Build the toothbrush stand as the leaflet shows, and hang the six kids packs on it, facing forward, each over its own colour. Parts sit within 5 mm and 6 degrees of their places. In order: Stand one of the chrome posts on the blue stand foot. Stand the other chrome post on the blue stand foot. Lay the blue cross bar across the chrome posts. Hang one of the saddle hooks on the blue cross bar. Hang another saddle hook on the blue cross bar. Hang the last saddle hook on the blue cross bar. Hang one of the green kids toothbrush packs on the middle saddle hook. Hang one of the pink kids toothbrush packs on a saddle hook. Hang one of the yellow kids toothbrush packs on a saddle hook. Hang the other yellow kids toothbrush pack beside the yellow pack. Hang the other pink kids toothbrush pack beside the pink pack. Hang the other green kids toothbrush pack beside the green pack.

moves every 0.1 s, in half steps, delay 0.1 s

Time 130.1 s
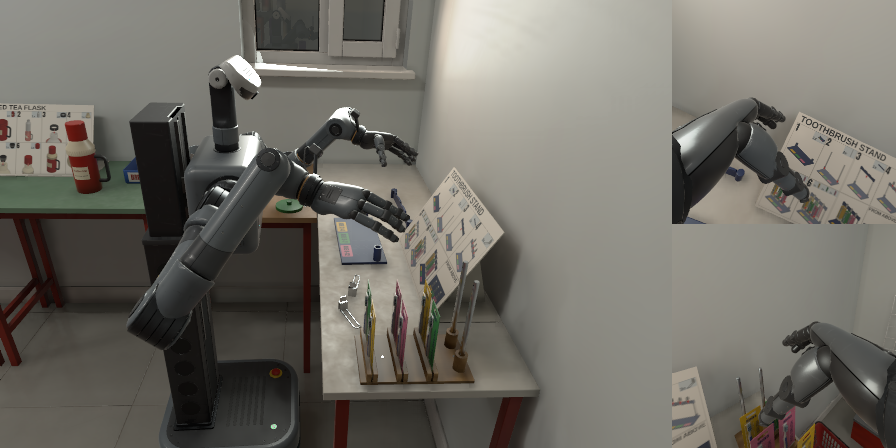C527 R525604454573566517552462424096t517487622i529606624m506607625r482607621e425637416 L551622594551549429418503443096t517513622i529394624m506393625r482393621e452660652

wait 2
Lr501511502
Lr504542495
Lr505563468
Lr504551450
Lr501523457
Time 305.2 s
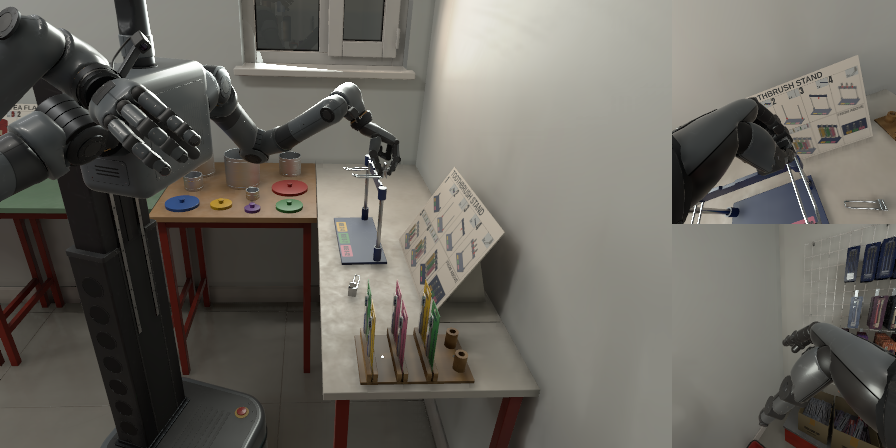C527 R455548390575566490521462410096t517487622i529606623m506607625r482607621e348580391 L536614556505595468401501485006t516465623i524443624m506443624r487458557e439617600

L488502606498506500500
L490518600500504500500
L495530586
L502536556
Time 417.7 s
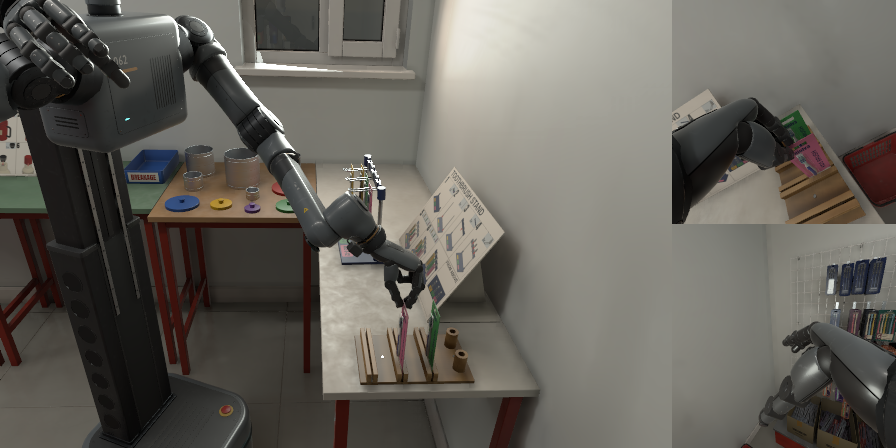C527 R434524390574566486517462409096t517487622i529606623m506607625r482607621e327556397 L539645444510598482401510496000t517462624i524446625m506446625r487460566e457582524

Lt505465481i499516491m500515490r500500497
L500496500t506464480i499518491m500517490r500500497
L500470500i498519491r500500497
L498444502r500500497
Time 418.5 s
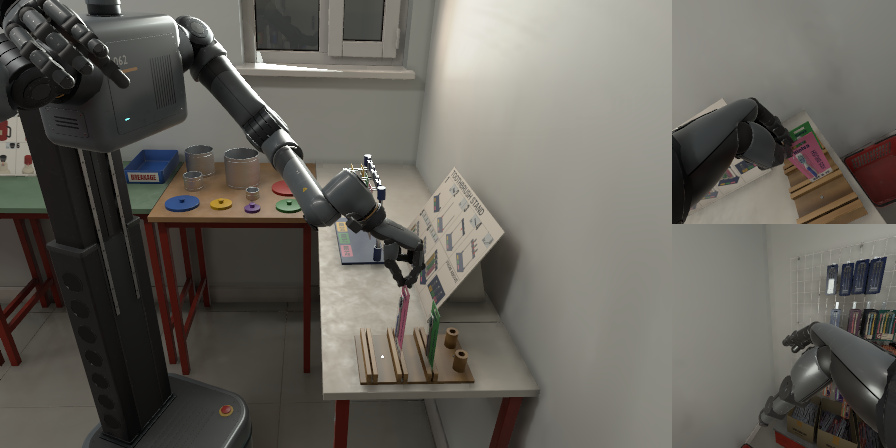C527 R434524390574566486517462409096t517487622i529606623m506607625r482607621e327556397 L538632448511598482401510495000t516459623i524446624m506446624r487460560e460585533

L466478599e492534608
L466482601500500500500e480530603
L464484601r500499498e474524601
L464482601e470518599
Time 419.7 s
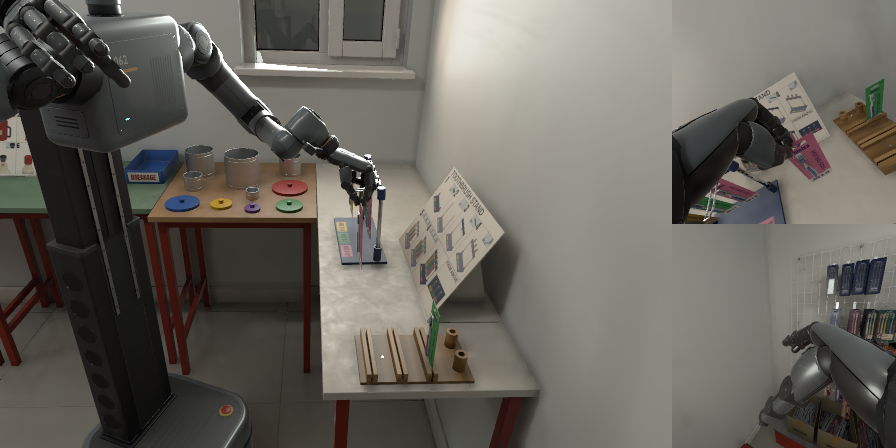C527 R434524390574566486517462409096t517487622i529606623m506607625r482607621e327556397 L517617512518597483402517494000t516459623i524446624m506446624r487458556e439592596

L464510601500498492500
L464516601500498494500
L466522599502498494500
L466528597502498492500
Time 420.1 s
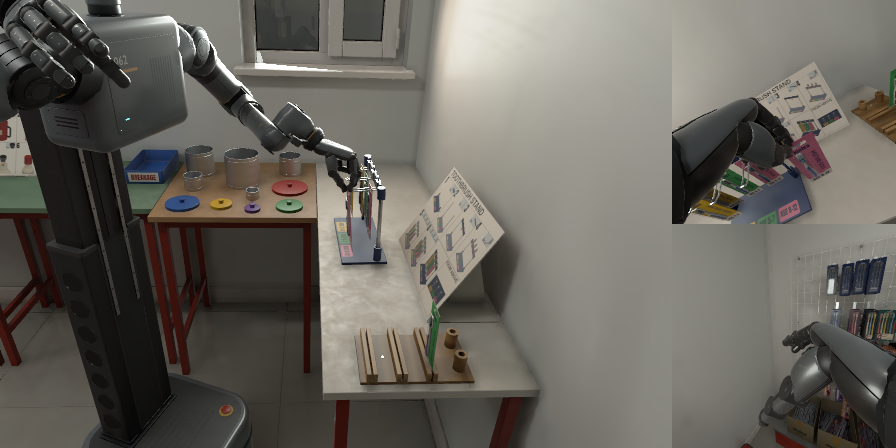C527 R434524390574566486517462409096t517487622i529606623m506607625r482607621e327556397 L509619534523596483403522492000t516459623i524446624m506446624r487458556e421582615

L470530593500500492500
L479530591500500494500e423456527
L495526582500498496500e447466516
L507522574502498496500e466478509
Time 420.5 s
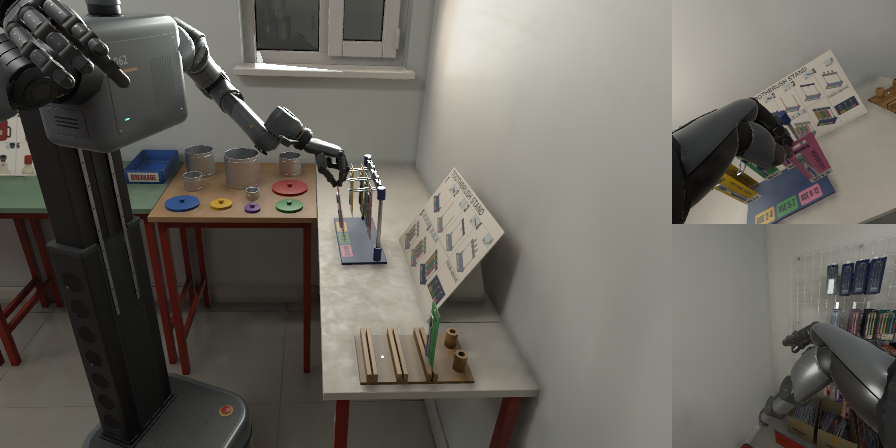C527 R434524390574566486517462409096t517487622i529606623m506607625r482607621e327556397 L503625555529594484404528492000t516459623i524446624m506446624r487458556e403572623

L518516557e484488505
L519512539e498492504
L513504519
Lt507466481i498520490m500518489r500499500
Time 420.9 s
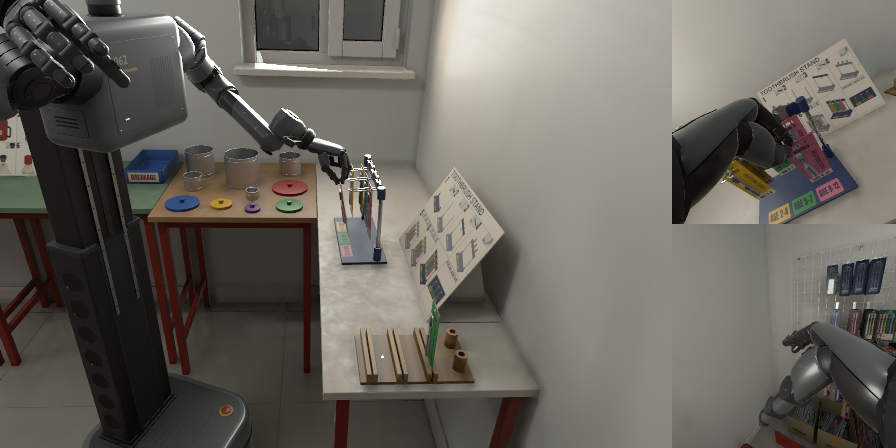C527 R434524390574566486517462409096t517487622i529606623m506607625r482607621e327556397 L506629567530594485405529492000t516459623i524446624m506446624r487458556e398568625

hold
hold
hold
L512508502500502496500
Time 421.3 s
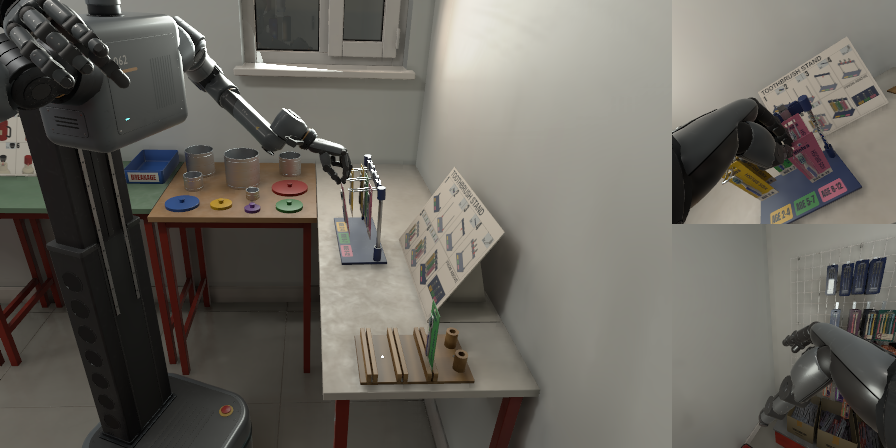C527 R434524390574566486516462409096t517487622i529606623m506607625r482607621e327556397 L506629568530594485405529492000t517459623i524446624m506447624r486457556e399568625

L524514505500504494500
L528514505
L526508505500502500500
L524504503
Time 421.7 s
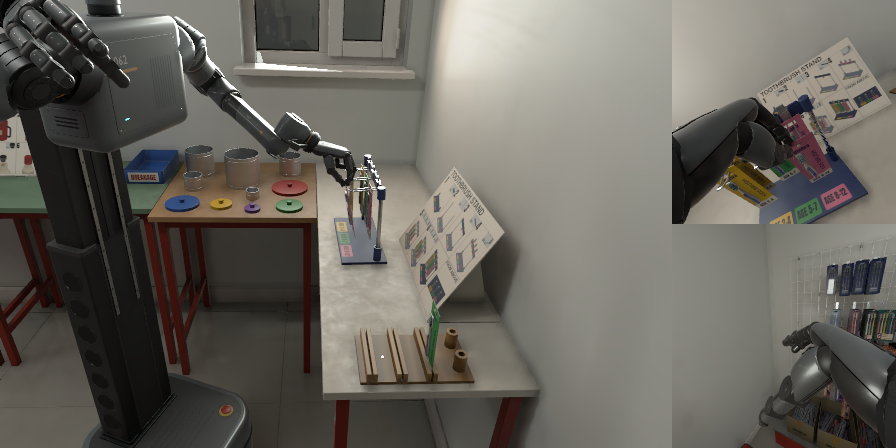C527 R434524390574566486517462409096t517487622i529606623m506607625r482607621e327556397 L511631569532593485405532493000t517459623i524446624m506447624r486457556e400571624

L522504501
L514504503
hold
hold
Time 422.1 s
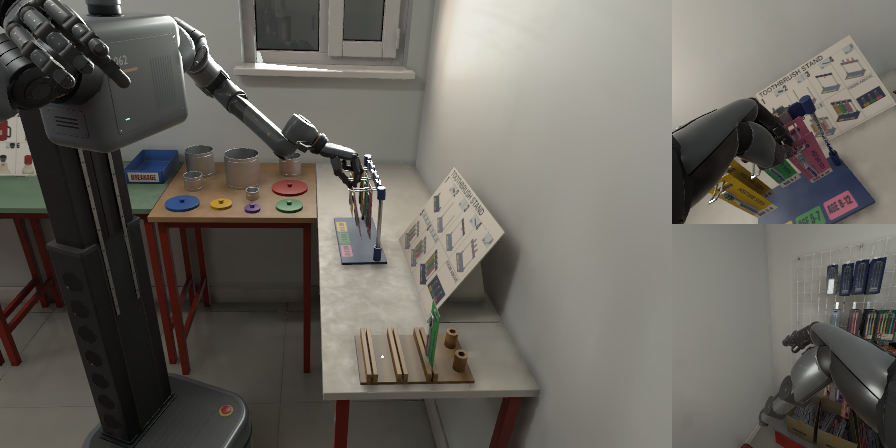C527 R434524390574566486517462409096t517487622i529606623m506607625r482607621e327556397 L515632569532593485405532494000t517459623i524446624m506447624r486457556e404572623

L498498500
L502498500
L514498501498498506500
L524498501498496512500
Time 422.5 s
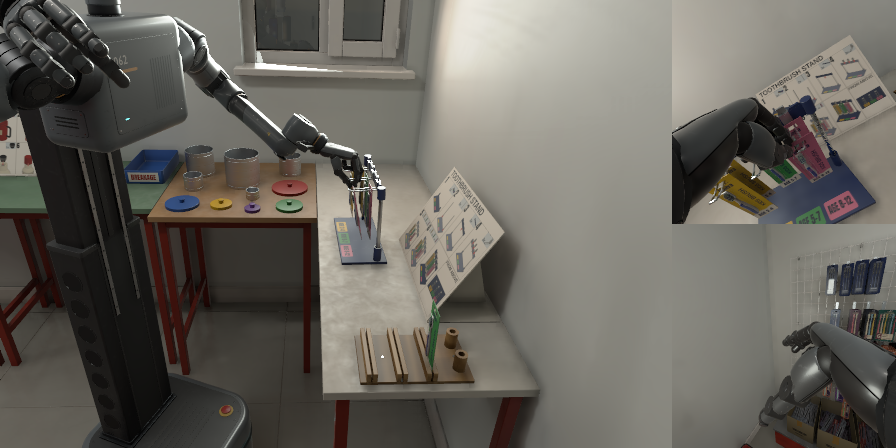C527 R434524390574566486516462409096t517487622i529606623m506607625r482607621e327556397 L515632569532593485405532494000t517459623i524446624m506447624r486457556e404572623

L526498501500496512500
L520498503500496510500
L512498502e522484505
hold
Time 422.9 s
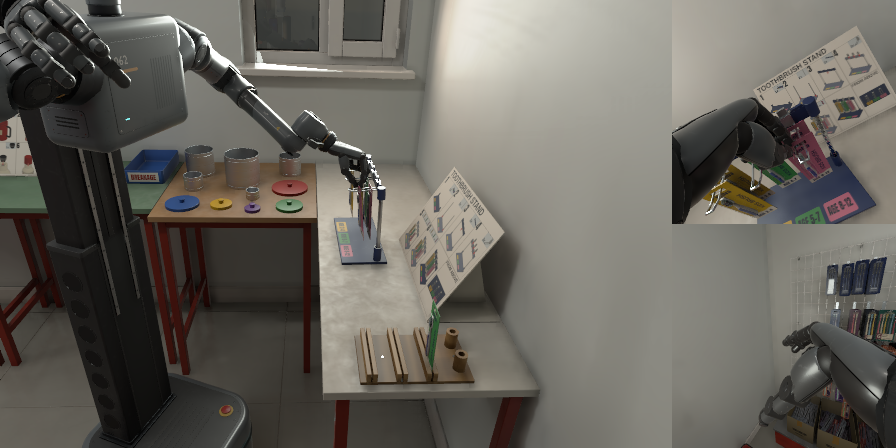C527 R434524390574566486517462409096t517487622i529606623m506607625r482607621e327556397 L520632569525596484403524491000t517459623i524446624m506447624r486457556e413568625

L498498500
hold
hold
hold
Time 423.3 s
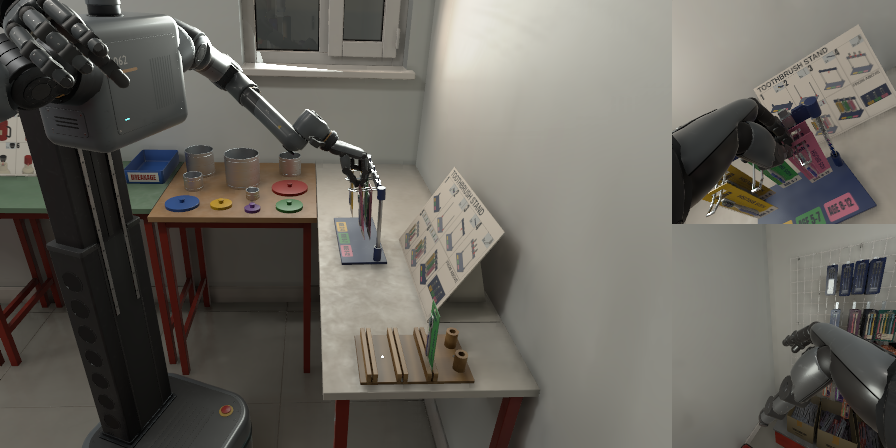C527 R434524390574566486516462409096t517487622i529606623m506607625r482607621e327556397 L520632570524596484403523491000t517459623i524446624m506447624r486457556e414567625

Lt503482493i499511496m500509496
Lt500501500i500501500m500501500
Li500499500m500499500
Lt500501500i500498500m500498500
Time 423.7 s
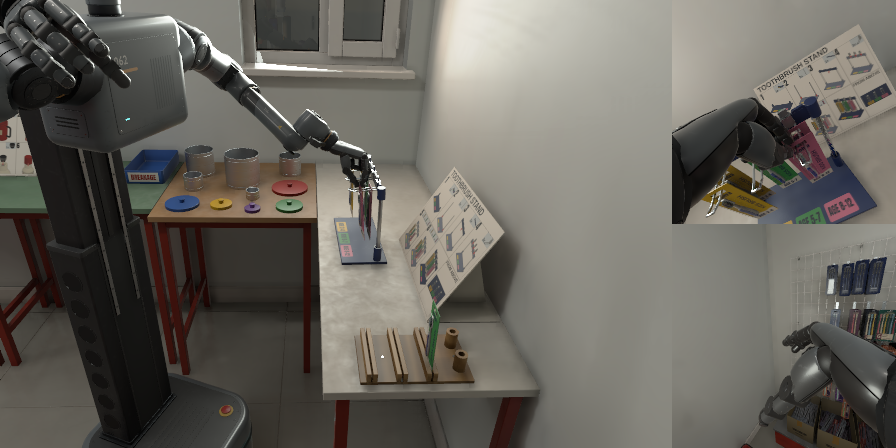C527 R434524390574566486517462409096t517487622i529606623m506607625r482607621e327556397 L520632570524596484403523491000t517460623i524445625m506446624r486457556e414567625

Lt500500499
hold
Lm500500499
hold
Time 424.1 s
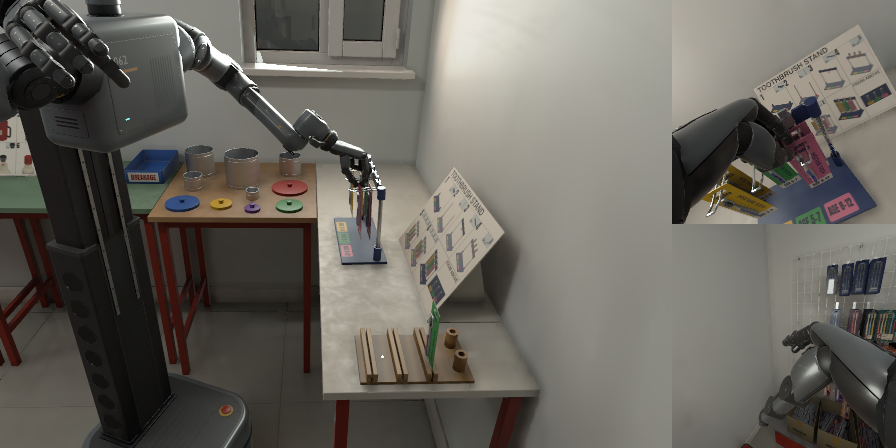C527 R434524390574566486517462409096t517487622i529606623m506607625r482607621e327556397 L520632569524596484403523491002t517462623i524443625m506444625r486457556e414567625

hold
hold
hold
hold
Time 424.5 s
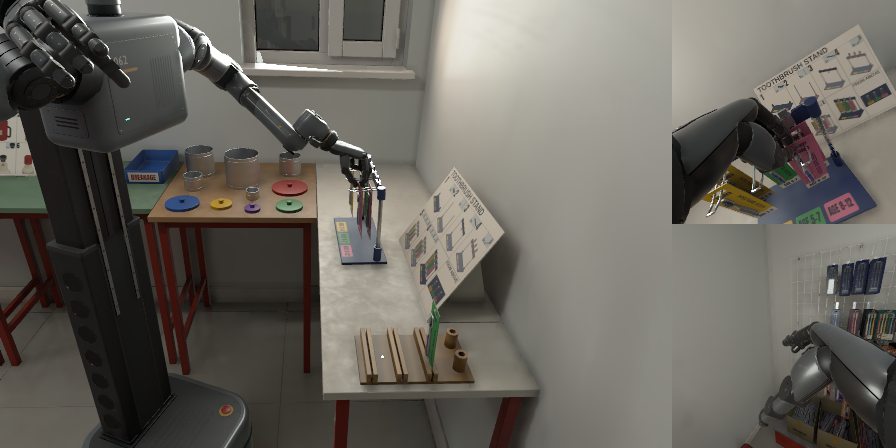C527 R434524390574566486517462409096t517487622i529606623m506607625r482607621e327556397 L520632569524596484403523491002t517462622i524443625m506444624r486457556e414567625

hold
hold
hold
hold
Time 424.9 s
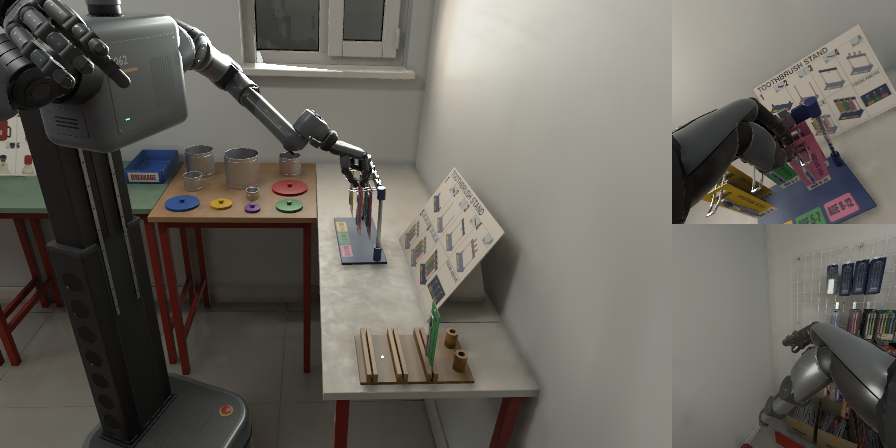C527 R434524390574566486517462409096t517487622i529606623m506607625r482607621e327556397 L520632569524596484403523491002t517462622i524443625m506444624r486457556e414567625

hold
hold
hold
hold
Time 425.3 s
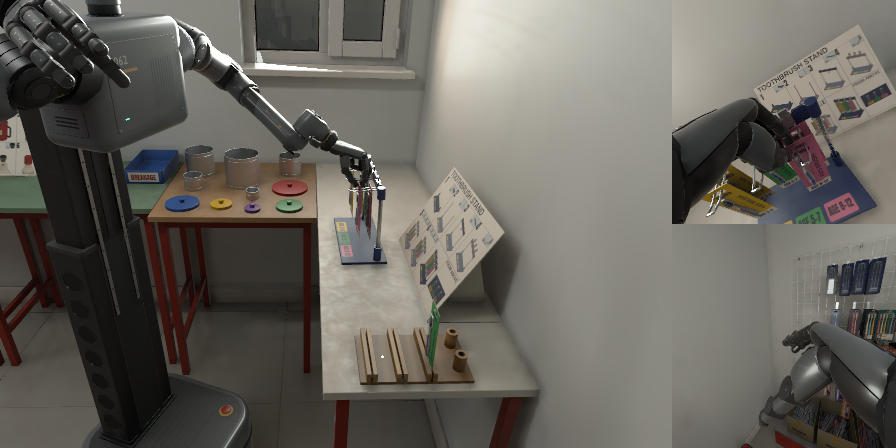C527 R434524390574566486517462409096t517487622i529606623m506607625r482607621e327556397 L520632569524596484403523491002t517462622i524443625m506444624r486457556e414567625

hold
L496474498
L492450498
L490450498m500499500r500500501
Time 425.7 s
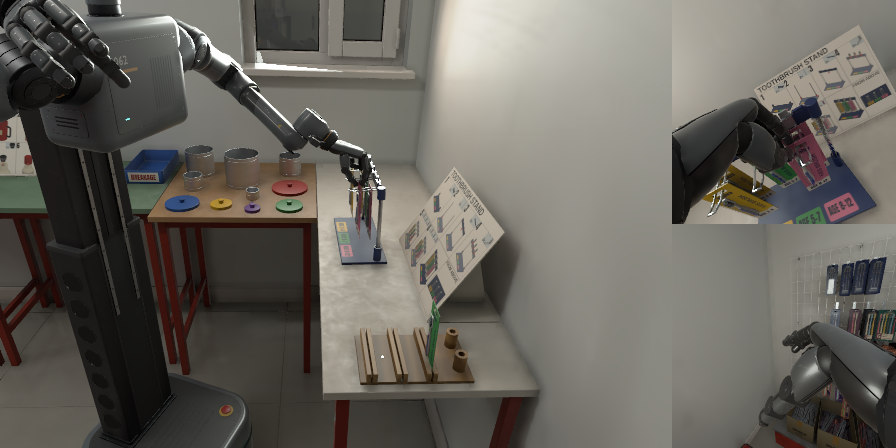C527 R434524390574566486517462409096t517487622i529606623m506607625r482607621e327556397 L520630569524596484403523491002t517462622i524443625m506444624r486457556e414565626

L492462500t500501501m500499501r500501505
L496478500i500499500m500499501r500503506
Lt500501501r500502507
Lr500501505
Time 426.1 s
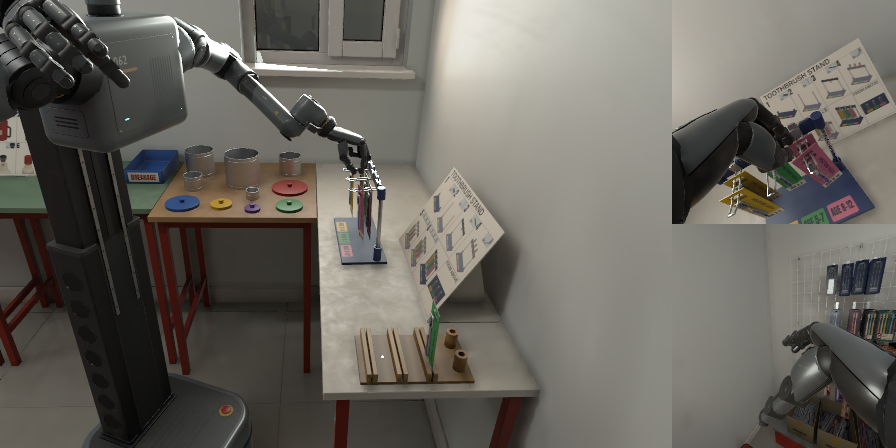C527 R434524390574566486516462409096t517487622i529606623m506607625r482607621e327556397 L518621569524596484403523491004t517463623i524443625m506443624r487459561e413559628

Lt500501500r500500504
hold
hold
L496500502 B501500500
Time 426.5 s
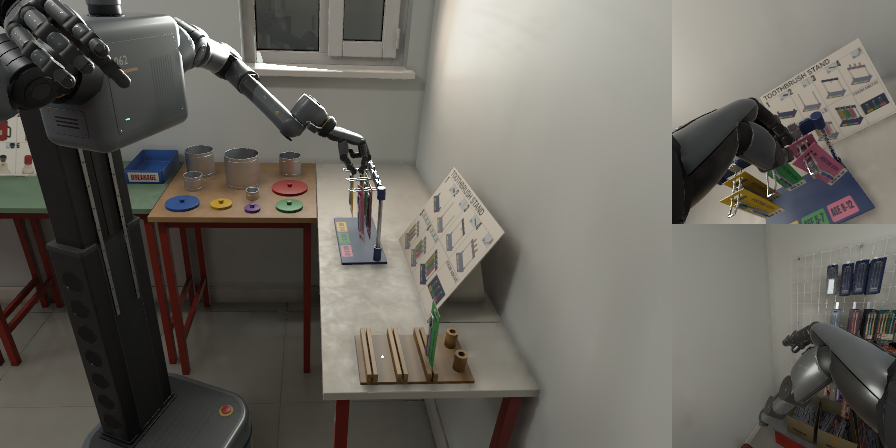C527 R434524390574566486517462409096t517487622i529606623m506607625r482607621e327556397 L518621569524596484403523491005t517464623i524442625m506443625r487460566e413559628

L492500504 B504500500
L486500505 B508500500
L482502505 B511500500
L482502505 B513500500
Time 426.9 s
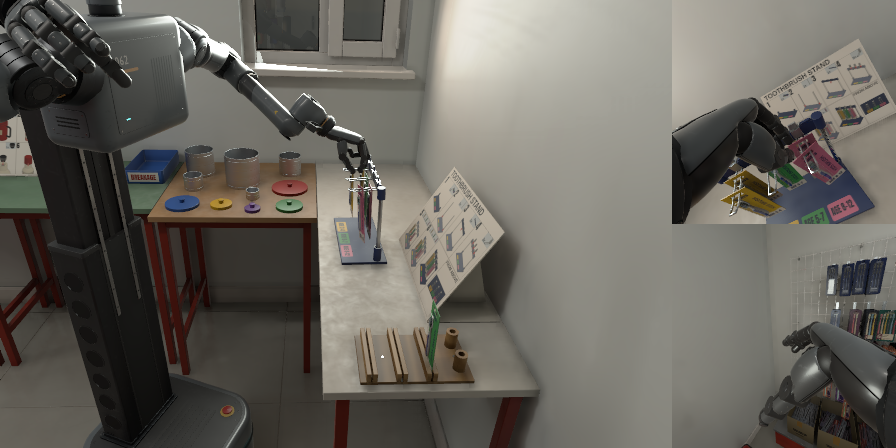C527 R435524390574566486516462409096t517487622i529606623m506607625r482607621e328556396 L518621570525596484403523491005t517464623i524442625m506443625r487460566e413558628

L480502505 B513500500
L480500505e480488505 B511500500
L482500507 B508500500
L488500506 B505500500
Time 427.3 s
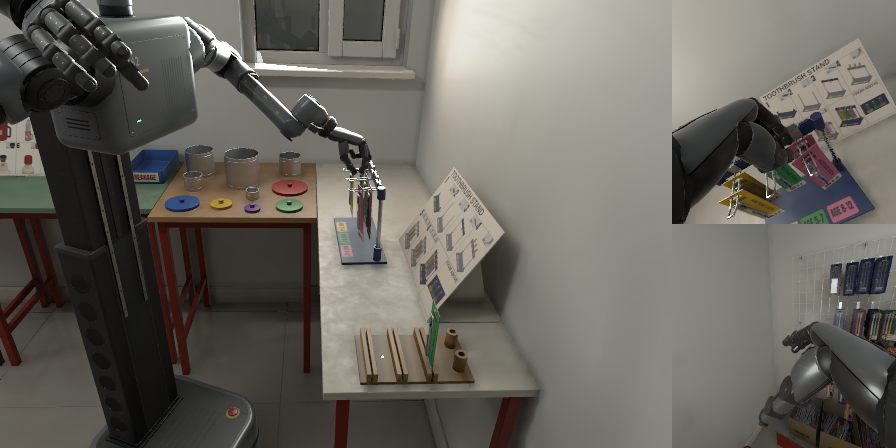C527 R442524388574566486517462409096t517487622i529606623m506607625r482607621e333556394 L519621569524596484403523491005t517464623i524442625m506443625r487460566e413557627

L494498502
hold
hold
hold
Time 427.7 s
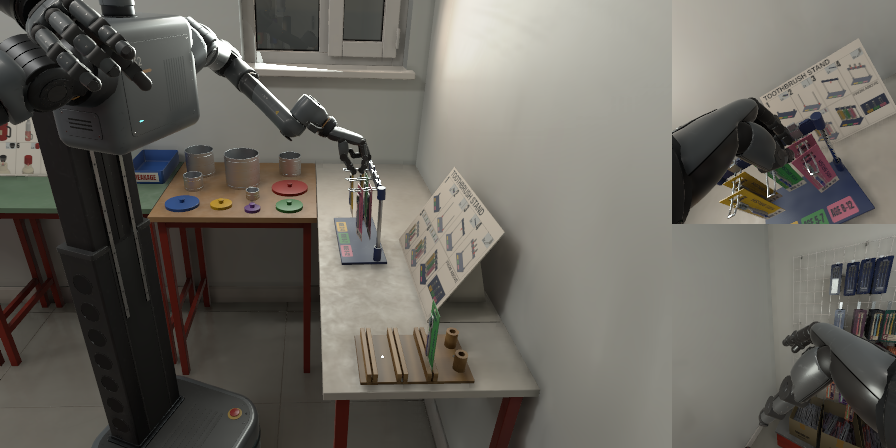C527 R442524387574566486517462409096t517487622i529606623m506607625r482607621e335556394 L518621569525596484403523491005t517464623i524442625m506443625r487460566e413557626

hold
hold
hold
hold
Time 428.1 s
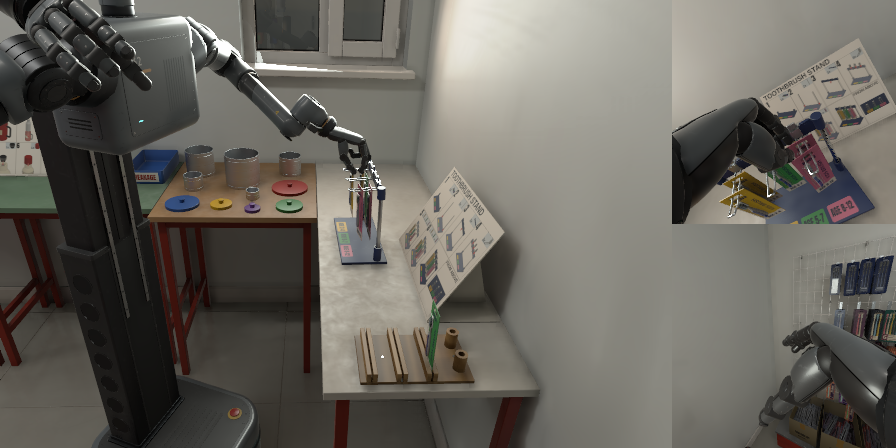C527 R442524387574566486517462409096t517487622i529606623m506607625r482607621e335556394 L518621569524596484403523491005t517464623i524442625m506443625r487460566e413557626

hold
hold
hold
hold
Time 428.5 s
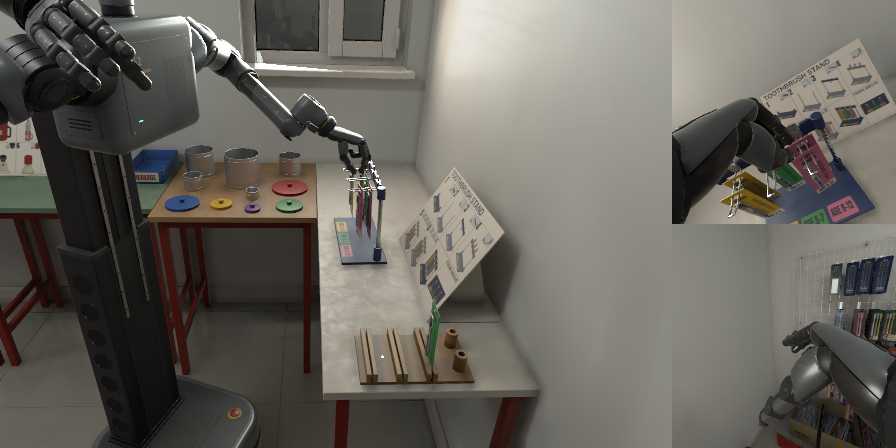C527 R442524387574566486517462409096t517487622i529606623m506607625r482607621e335556394 L518621569524596484403523491005t517464623i524442625m506443625r487460566e413557626

hold
hold
hold
L509498470t500504500i500496500m500495500
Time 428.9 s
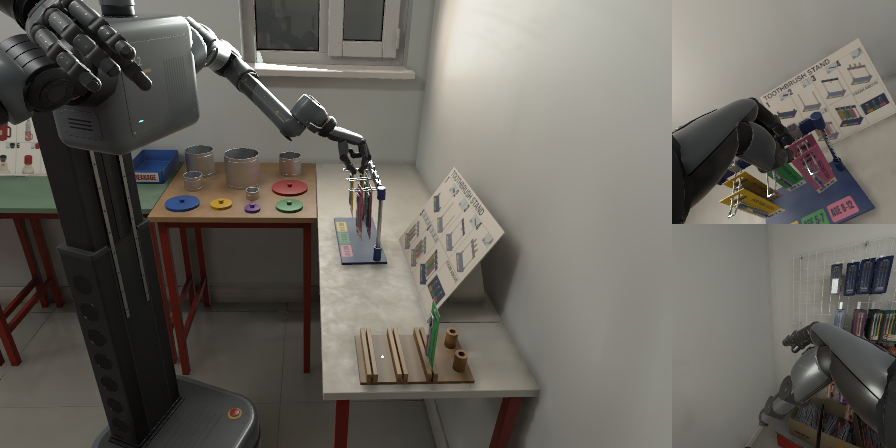C527 R442524387574566486517462409096t517487622i529606623m506607625r482607621e335556394 L518621569524596484403523491005t517464623i524442625m506443625r487460566e413557626

L518496439500500498500t500508500i501492500m500492500
L527494413500500496500
L532494399500500496500m500496500
L532494395500500496500i500499500e576562459
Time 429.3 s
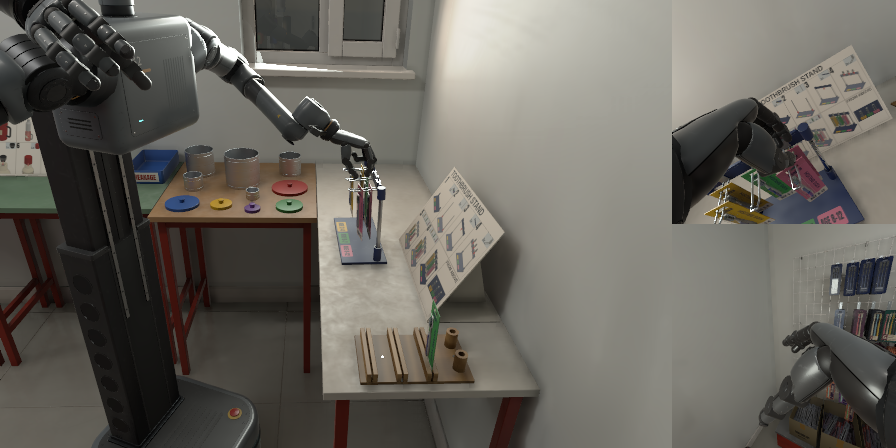C527 R442524388574566486517462409096t517487622i529606623m506607625r482607621e335556394 L522620558526595484404525491018t516470623i525436625m506436625r487460566e421563624

L530496395e574564449
L530498395500500496500e570566439
L532500393500502496500
L532502395500502496500
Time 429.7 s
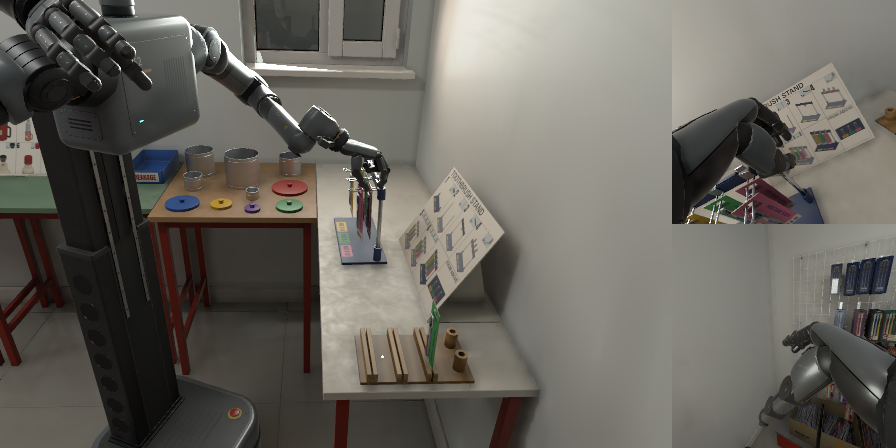C527 R442524387574566486517462409096t517487622i529606623m506607625r482607621e335556394 L529620535528595485404527490021t516472623i525434625m506435625r487460566e437578613

L530506395500502496500
L530510395500502496500e555540414
L530512395e553530412
L530514395e549524410
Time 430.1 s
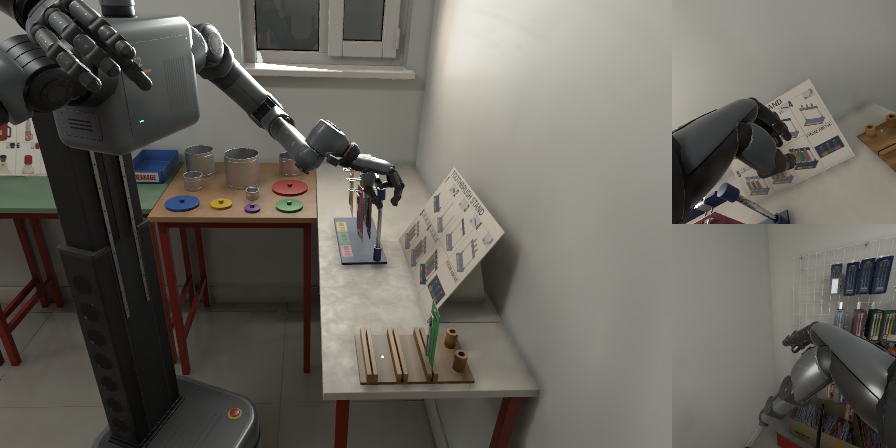C527 R442524387574566486517462409096t517487622i529606623m506607625r482607621e335556394 L536621511531594485405530492021t516472623i525435625m506435625r487460566e450589595

L532516397
L532516399500502502500
L532514397498504506500
L534514397498502510500
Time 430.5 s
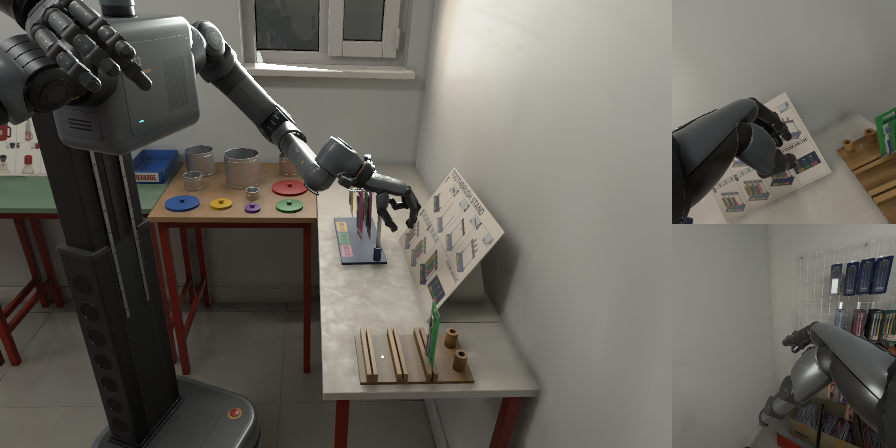C527 R442524387574566486517462409096t517487622i529606623m506607625r482607621e335556394 L543624488530594485405529493021t516472623i525435625m506435625r487460566e461593574

L534514399498502512500e538480397
L534512397497502514500e534468395
L534514399497502514500e528462389
L534518405497500514500
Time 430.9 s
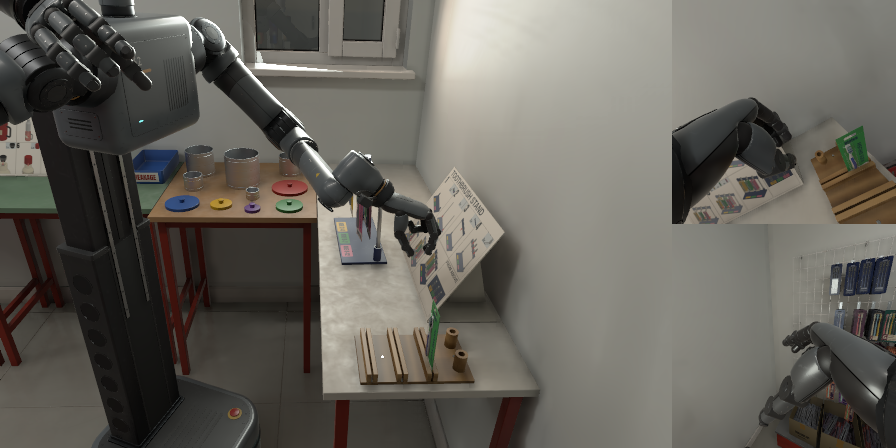C527 R442524387574566486516462409096t517487622i529606623m506607625r482607621e335556394 L549628465521596483402520495021t516472623i525435625m506435625r487460566e469589550

L531524415497500514500
L520530441498500510500
L511532470498500506500
L506522492
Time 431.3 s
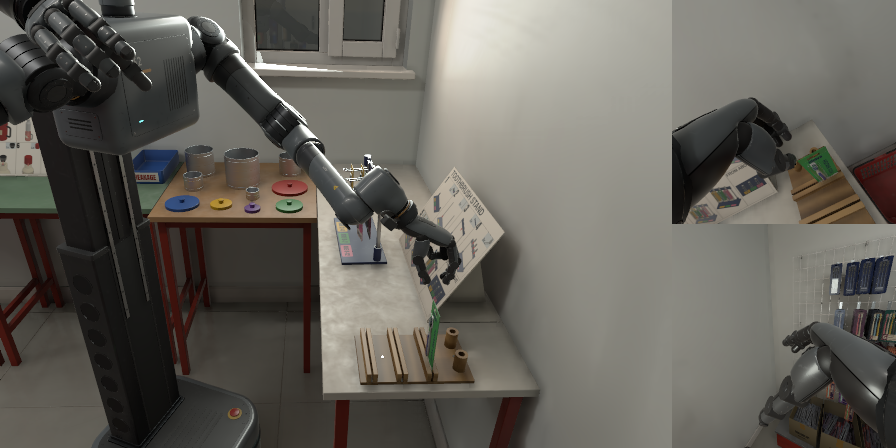C527 R442524387574566486516462409096t517487622i529606623m506607625r482607621e335556394 L555633446512598483401511495021t516472623i525435625m506435625r487460566e471579527

hold
hold
hold
L500526504t500497500i500504500m500503500
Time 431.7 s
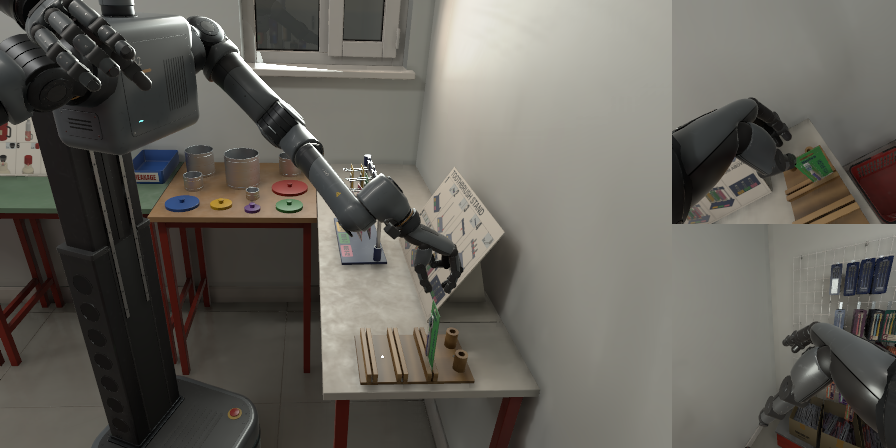C527 R442524388574566486517462409096t517487622i529606623m506607625r482607621e335556394 L556635445510598482401510495021t516472623i525435625m506435625r487460566e470578523

L498548504500502500500t500495500i499506500m500505500
L498550504i499506500m500505500
L500536502t500496500i499506500m500505500
L500518502t500496500i499506500m500505500
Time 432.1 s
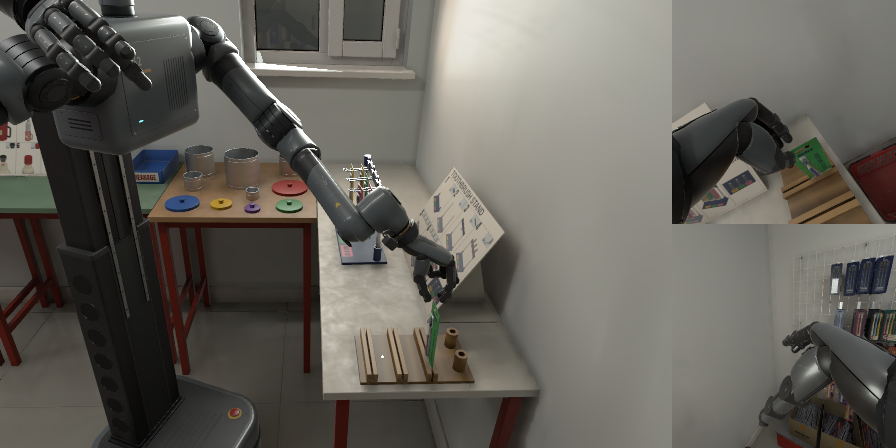C527 R442524387574566486517462409096t517487622i529606623m506607625r482607621e335556394 L555643446510598482401510496012t517468623i525440625m506439625r487460566e468578520

Lt500496500i499507499m500505500
Lt500496500m500505500
Lt500496500m500505500
Lt501494498i500504499m500503498
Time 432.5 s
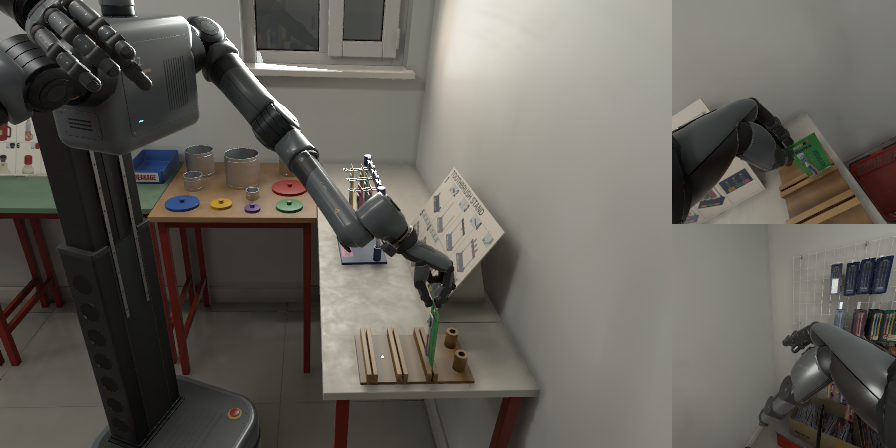C527 R442524387574566486517462409096t517487622i529606623m506607625r482607621e335556394 L555646446510598482401510496002t517464624i524447625m506445625r487460566e467578519

Lt503480491i499511495m500508494r500500498
Lt505467483i499518491m500514491r500500497
Lt505466481i498520490m500515491
L500494500r500500497
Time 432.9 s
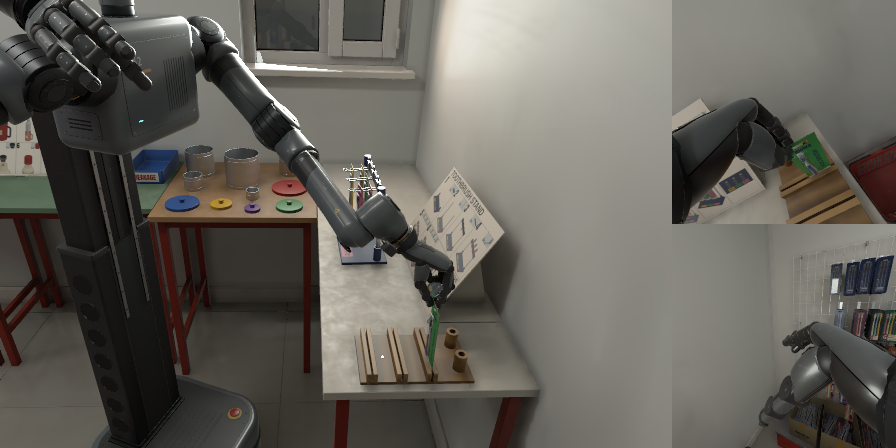C527 R442524387574566486517462409096t517487622i529606623m506607625r482607621e335556394 L555646446510598482401510496000t517461622i524447624m506448623r487459565e467578519

L500472500t504473487i499517492m500512494r500500497
L498448502t503478490i499515493m500510495
L494440512r500500497
L485446527500500500500t503477490e517520567
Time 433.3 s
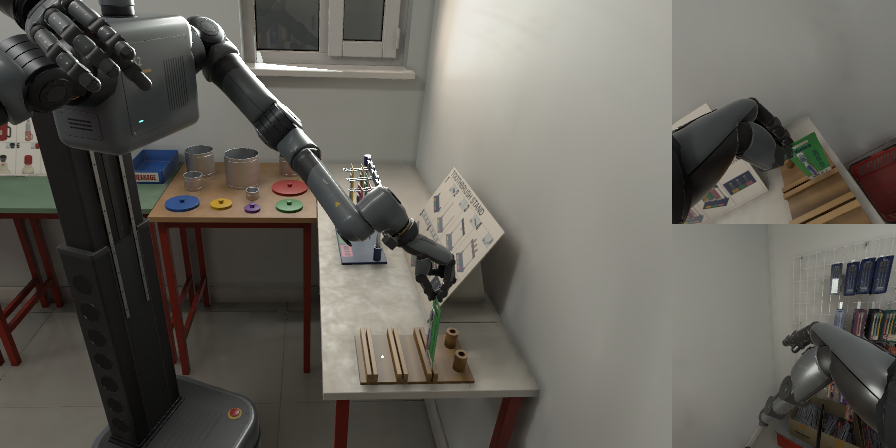C527 R442524387574566486517462409096t517487622i529606623m506607625r482607621e335556394 L555640446511598482401510496000t517460622i524447624m506448623r487459561e469579523

L472462553500500498500t504474487i499517492m500512493r500499497
L459478577500500498500t505470485i498519491m500514492
L452490592500500498500t505467482i498521490m500515491r500499498
L450496596500500496500r500499499
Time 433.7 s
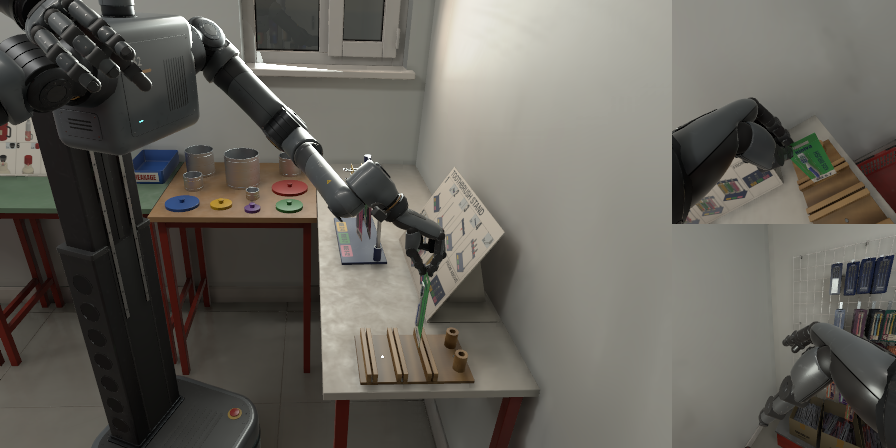C527 R442524387574566486517462409096t517487622i529606623m506607625r482607621e335556394 L550631457512598482401512496000t517460622i524448624m506448623r487459558e470587542

L448502596502498496500i498522489m500516491r500499499
L448502594t508472485i498522489e462522601
L448500594502500498500e460514601
L448500594502500496500e452508598
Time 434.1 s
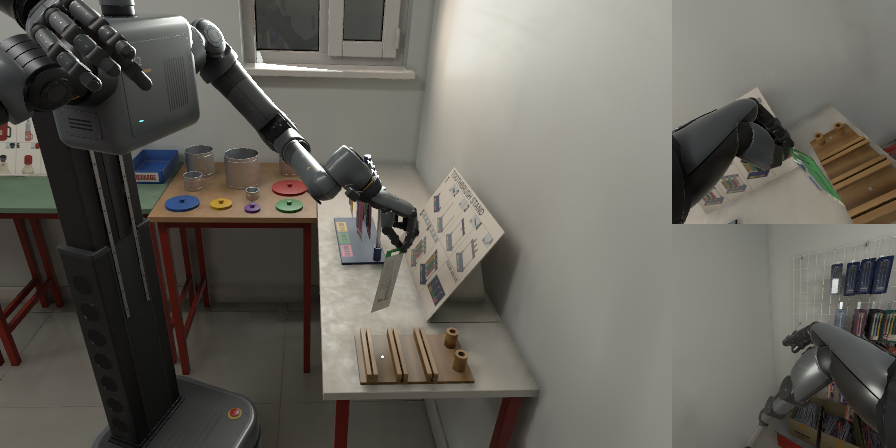C527 R442524387574566486517462409096t517487622i529606623m506607625r482607621e335556394 L539630478516597482401515494000t514456620i524449624m506449623r486458557e462594565

L448502596e446502596
L448500596500500498500e444494592
L448500596500500496500t509471485i498522489m500515491e440486592
L448500594500498496500e437478588
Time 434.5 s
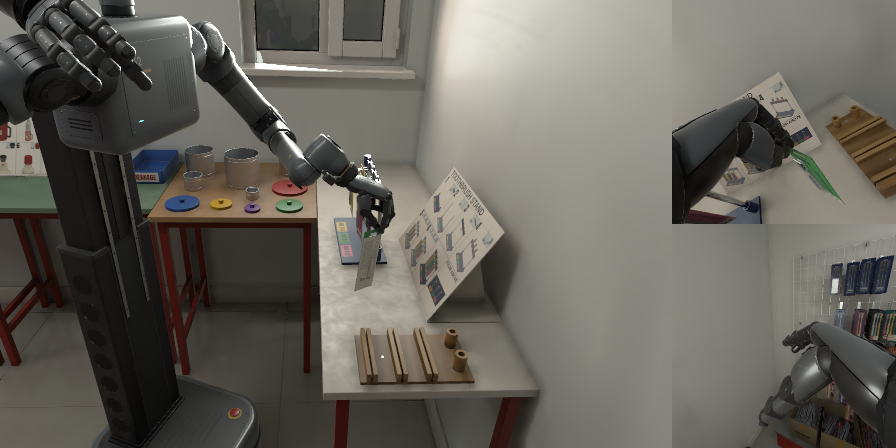C527 R442524387574566486517462409096t517487622i529606623m506607625r482607621e335556394 L528629499518597483402518494000t514456621i524449624m506450623r486457557e451595586

L448500594502498496500e435468586
L450500594
L454500598500500498500t510470484i498523488m500516490
L458498598500498496500
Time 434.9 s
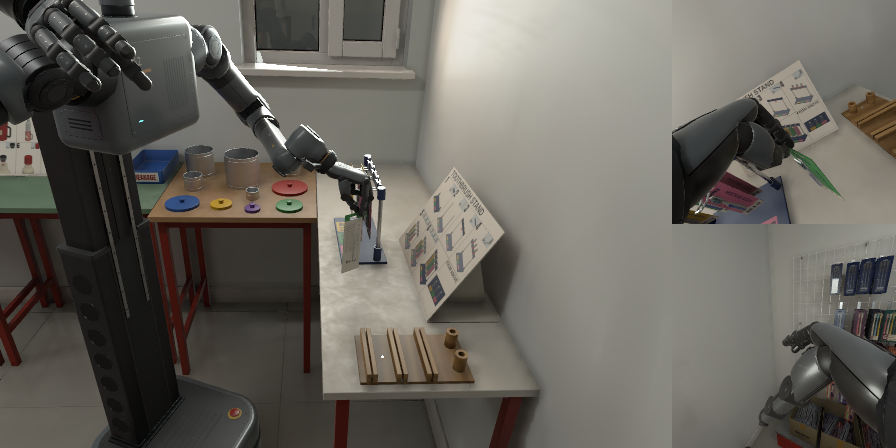C527 R442524387574566486517462409096t517487622i529606623m506607625r482607621e335556394 L517629520522596484402521493000t514456621i524450625m506450623r486457557e436588605

L460498599500498496500
L462498601500498496500e430420561
L466498603502500496500
L470498601502500496500
